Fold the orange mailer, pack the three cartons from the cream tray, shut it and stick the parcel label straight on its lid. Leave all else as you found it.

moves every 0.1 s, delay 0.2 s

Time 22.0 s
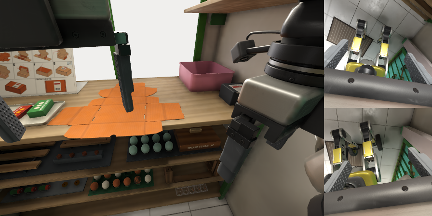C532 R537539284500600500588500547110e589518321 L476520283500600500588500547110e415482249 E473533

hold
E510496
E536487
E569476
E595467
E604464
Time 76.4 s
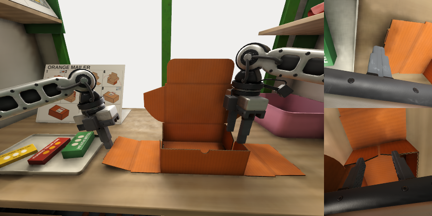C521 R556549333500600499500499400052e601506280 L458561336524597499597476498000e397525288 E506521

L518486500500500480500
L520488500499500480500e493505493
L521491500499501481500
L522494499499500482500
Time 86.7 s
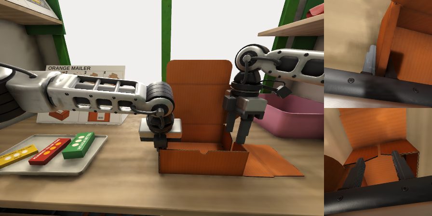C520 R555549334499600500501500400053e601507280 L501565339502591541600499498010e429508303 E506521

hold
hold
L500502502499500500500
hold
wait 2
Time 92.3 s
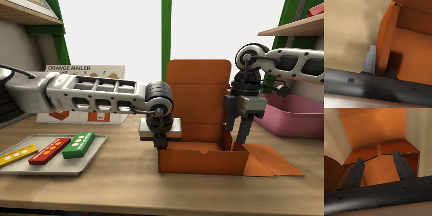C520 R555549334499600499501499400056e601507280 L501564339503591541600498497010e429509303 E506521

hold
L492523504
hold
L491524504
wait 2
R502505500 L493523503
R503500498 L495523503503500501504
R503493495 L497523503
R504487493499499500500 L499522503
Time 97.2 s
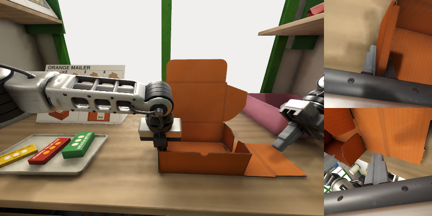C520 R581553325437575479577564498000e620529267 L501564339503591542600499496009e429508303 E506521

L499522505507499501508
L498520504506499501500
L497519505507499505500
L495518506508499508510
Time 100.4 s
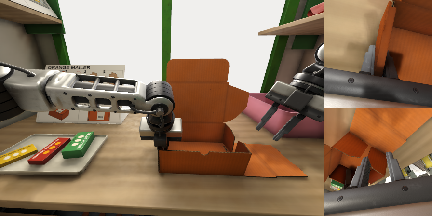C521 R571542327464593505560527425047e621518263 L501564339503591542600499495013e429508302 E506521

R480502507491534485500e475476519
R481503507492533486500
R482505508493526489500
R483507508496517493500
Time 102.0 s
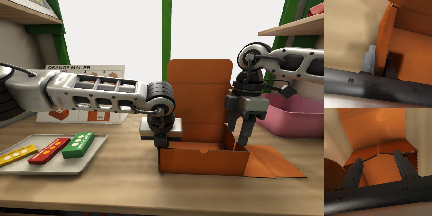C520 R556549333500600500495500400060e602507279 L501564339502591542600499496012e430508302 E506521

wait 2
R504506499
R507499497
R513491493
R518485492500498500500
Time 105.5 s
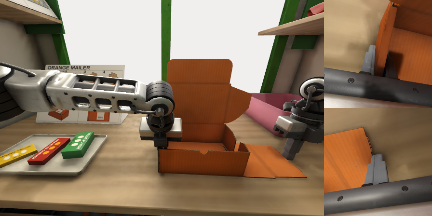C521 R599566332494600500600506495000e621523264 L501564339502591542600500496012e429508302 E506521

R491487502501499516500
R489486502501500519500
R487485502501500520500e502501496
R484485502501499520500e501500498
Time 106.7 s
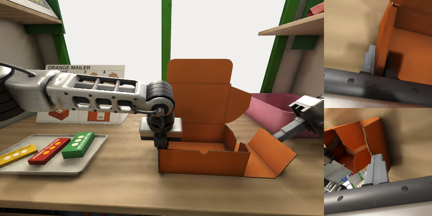C521 R585550333428569503569572497000e624528261 L501564339502591542600499496012e429508302 E506521

R494517501499500501500
R499512501499500498500
R500503502500500496500
R498496503500500497500
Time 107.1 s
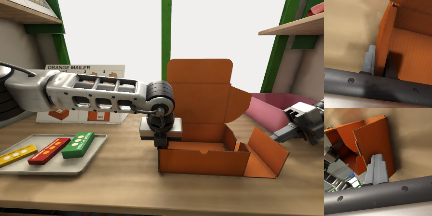C521 R581554333423564503564577497000e624531260 L501564339502591542600499496012e429508302 E506521

R494488504500500497500
R490484504
R488486504500500498500
R488490504499500497524
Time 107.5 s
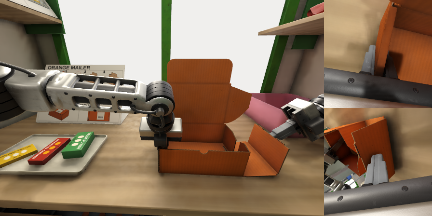C521 R579551333426568503567574497000e624530261 L501564339502591542600499496012e429508302 E506521

R487494504
R486496504500500498540
R485499504500500498500
R485502504500500498524e497495504
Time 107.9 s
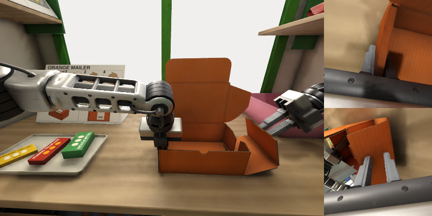C521 R574547334429570503570571496038e622527264 L501564339503591542600499496012e429508302 E506521

R485506504500500496500
R484506503499500494523
R478505504499500492500
R473503505499500491500
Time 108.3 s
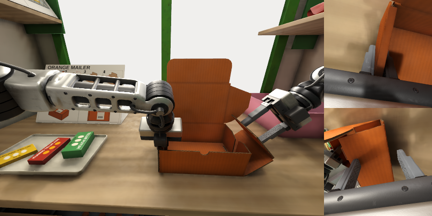C521 R567547335433574503574567497086e621525266 L501564339503591542600499496012e429508302 E506521

R474502505499500492500
R479503503500500493483
R482503502500500493500
R483503502499500493468
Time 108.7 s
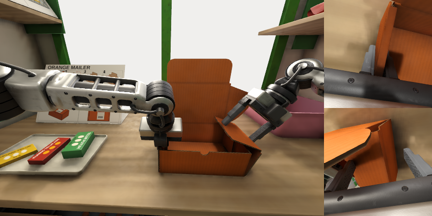C521 R557548336442582502581558496095e616522271 L501564339502591542600499496012e429508302 E506521

R489506502499500491500
R495510502499500489500e490489508
R498512501499500488500
R499511501499500487500
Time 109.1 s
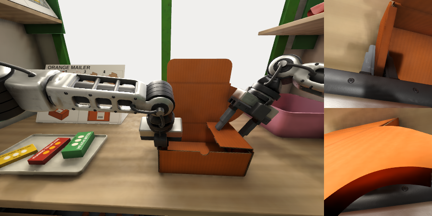C521 R551550337453588502588547496062e612519275 L501564339502591542600499496012e429508302 E506521

R500510501499500488500
R501509501499500488497
R502508501499500488500
R502508501499500489496
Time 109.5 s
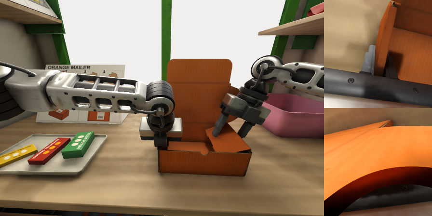C521 R550554337470595501595530496061e608515278 L501564339502591542600499496012e429508302 E506521

R503508501499500490500
R503507501499500491486
R503507501499500492500
R503508501501500493492
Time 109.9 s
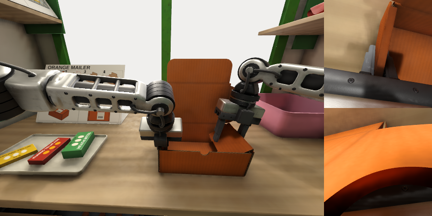C521 R551556336486599500599514495045e604513280 L501564339502591542600499496012e429508302 E506521

R503508502508500494495
R501508502515500496496
R502508502519501497500
R503507503519501497490
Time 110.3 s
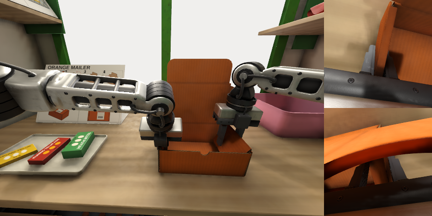C521 R553559337496600509600504496037e603512281 L501564339502591542600499496012e429508302 E506521

R503509503519501497500e514500485
R502510504518500497490
R504509503510500498490
R503508502503500500490
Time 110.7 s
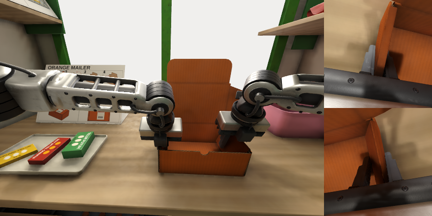C520 R554560337501592538600500495024e610511274 L501564339502591542600499496012e429508302 E506521

R504509502
R503511502499500501491
R503517502
R501522502
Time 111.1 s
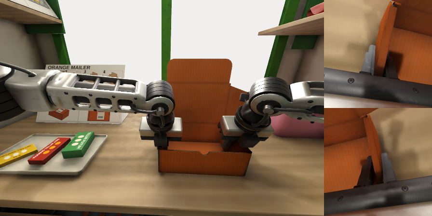C521 R555561337502589545600500496013e613512271 L501564339502591542600499496012e430508302 E506521

R502520502499500500500
R502519503500500499497
R504518504502500496500
R506519504503500493505
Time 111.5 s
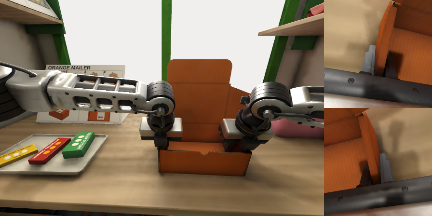C520 R556563338502589545600500496010e614513271 L501564339502591542600499496012e430508303 E506521

R508518505504500490500
R508518505504501489508
R509518505504501488500
R508519504503500489509
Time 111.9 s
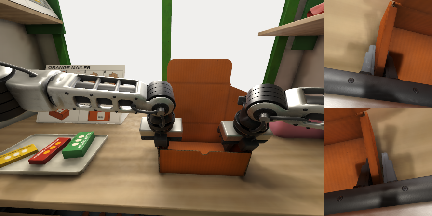C520 R557563338509588547600491497023e613512272 L501564339502591542600499496012e430508303 E506521

R509519504503501488500
R509520504503501489510
R507520504503501492500
R506522504
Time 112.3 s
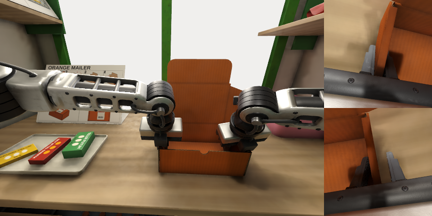C520 R559563338521584549597477498042e609510275 L501564340502591542600499496012e430508303 E506521

hold
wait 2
R502518503501502502500 L500514502502501500514
R499513502500502507500 L500512502
R497508503500502510500 L499498501
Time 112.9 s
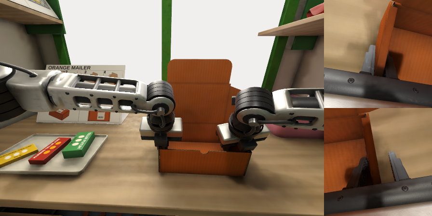C520 R560563338523584549597475498042e609510275 L501564340502591542600499496012e430508303 E506521

R495502502500502512487 L499481501
R494494501500501512500 L500461500
R494484499499501511500e506496492 L500451497
R496468497 L497454496
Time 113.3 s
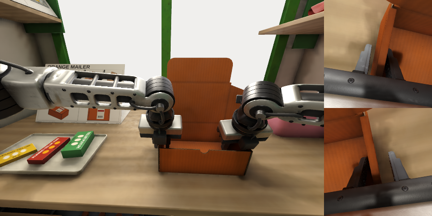C521 R557563337511589544599490496029e611511272 L501560339502591542600500495026e429506301 E506521

R499459497501500502500 L490463497
R499469497 L470476499500499500500
R500482498 L451489500499499500504
R500486499 L441498502495497500500e454508483
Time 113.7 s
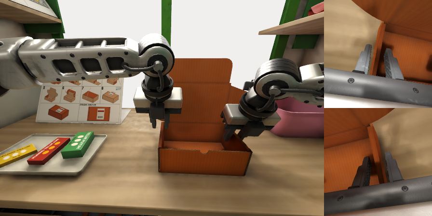C521 R556551336502590544600500496029e612508269 L499541337503590544600499495026e427498297 E506521

R501485499 L439503503492494500521e459511482
R503484499499501501500 L440507505491493500500e464514483
R505485498497504502500 L440509507490493500520
R508487498493512507500 L440509508490493500500
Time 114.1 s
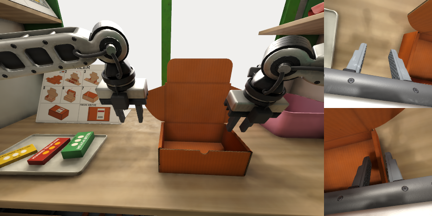C521 R556543335502590544600500496029e612506268 L475538337501593538600499500051e409502289 E506521

R511489497489520513500 L441510508491493500504
R513490497487524515500 L443515508492494500500
R515492497486524515500e499497499 L447520506493495501500
R515493498486524515500 L462524504495496501500
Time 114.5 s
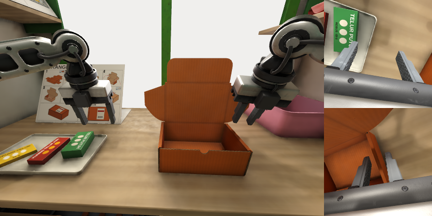C521 R559536334498594534597510478029e611504268 L448542340499597524599498511075e396509282 E506521

R516493498486524515503 L480522502
R517495500486524515500 L492513501
R516495502487524515503
R515495506487524515500 L501501500
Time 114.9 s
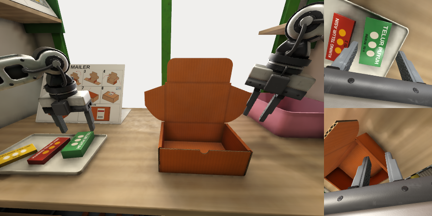C521 R566533333485598516578521441032e611504268 L431551342498599516599500516075e390515278 E506521

R514497509486524515504
R511499512486524515500
R509500514487524515500
R509501516487524515500
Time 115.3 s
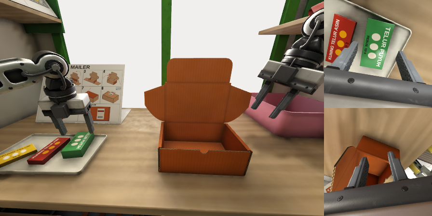C521 R573530336466594504545520413039e611506270 L431552342497599517599500516075e389516277 E506521

R508501515487523514500
R506501512490518511500
R504500508494512508500
R502500504497506504500
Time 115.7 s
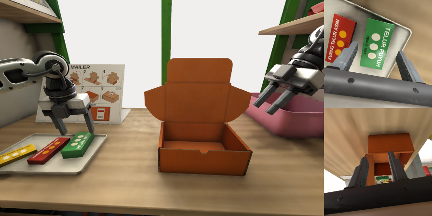C521 R577530342447585501507506400039e608509274 L431552342497599517599500516075e389516277 E506521

R501500501499502501500
hold
R500501500
hold
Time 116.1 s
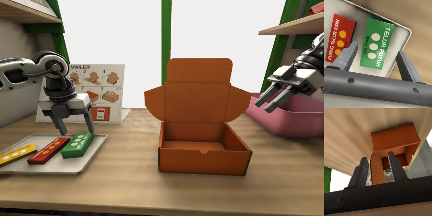C521 R578530344441581502496499400039e608511275 L431552342497599517599500516075e390516277 E506521

hold
R500499499 L500500499
hold
R500499499 L499499499
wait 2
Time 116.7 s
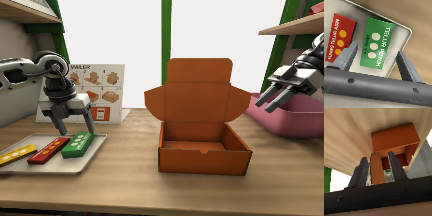C521 R578530344441581502496499400039e608511275 L431552342497599517599500516075e389516277 E506521

L500507500
L499514500e497502497
L499520500
L500520500
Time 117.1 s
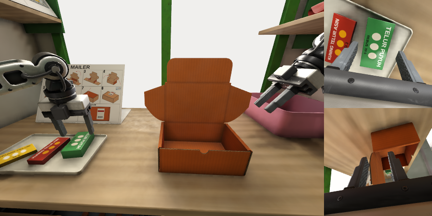C521 R578530344441581502496500400039e608510275 L431554342497599517599500516075e389516277 E506521

L500518500
L500512500501500500500
L500506500
L500502500500500500460
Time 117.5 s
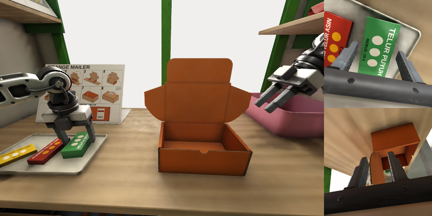C521 R578530344441581502496500400039e608511275 L431562342497599517599500516075e388519276 E506521

L500500500500500500460
L500500500500500500460
L500500500500500500490
L500497500500500500490
L504483499500500500490
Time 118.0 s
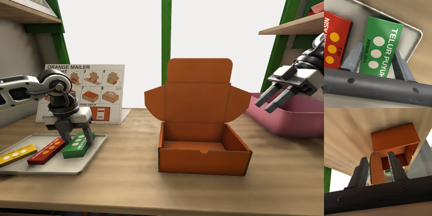C521 R578530344441581502496499400039e608511275 L431563341497598517599500516055e388519276 E506521

L512467498
L532464496500501500500
L549469494500502500500e525476519
L558474492500504500500
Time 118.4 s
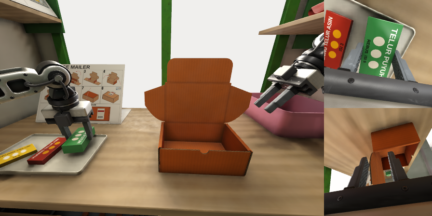C521 R578530344441581502496499400039e608511275 L433556341497598517599500516055e389517277 E506521

L561476491500505500500
L562479491500505500500
L563482492500505500500e542480519
L564488493500506499500e545482517
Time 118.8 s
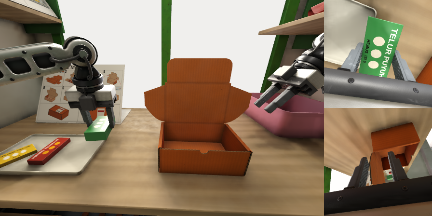C521 R578530344441581502496500400039e608511275 L457544338498598517599500511055e402507287 E506521

L565494495500506499500e548487516
L565498496500506499500e552491515
L565500496500506500500
L566501496501504500500
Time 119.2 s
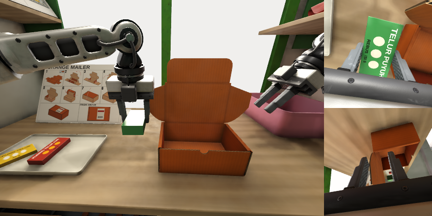C521 R578530344441581502496500400039e608511275 L485538336499598517600500503055e422499295 E506521

L566501496501503499500
L565502496
L562504497
L549508498
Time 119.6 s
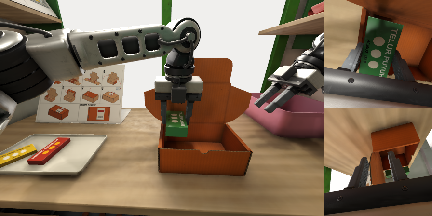C521 R578530344441581502496500400039e608511275 L515538334500599517600500496055e448498300 E506521

L532509499
R499500500 L515506500
hold
L500500501
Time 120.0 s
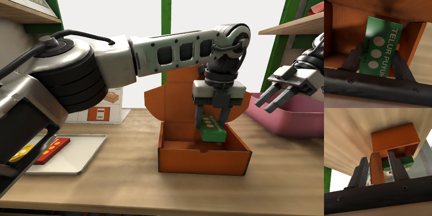C521 R578530344441581502496500400039e608511275 L537541333501598517600500495055e471501297 E506521

hold
hold
L499512500
L499524500
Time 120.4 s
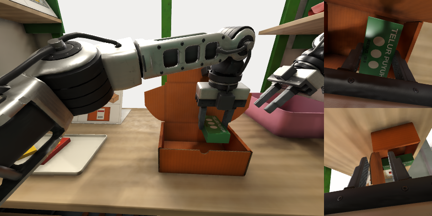C521 R577530344441581502496500400039e608511275 L538542333501598518600499495055e471501297 E506521

L500529501
L500529500e497509506
L500529500e497508505
L500527500
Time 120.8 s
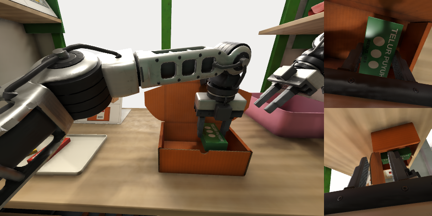C521 R578530344441581502496499400039e608511275 L537550333501598518600500496055e469505299 E506521

L500520500
L500512500
L500506500
L500502500500500500513
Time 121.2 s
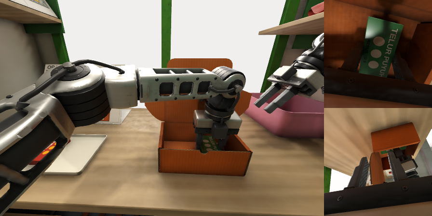C521 R577531344441581502496500400039e608511275 L537562333501598518600500495055e468508301 E506521

hold
hold
hold
hold
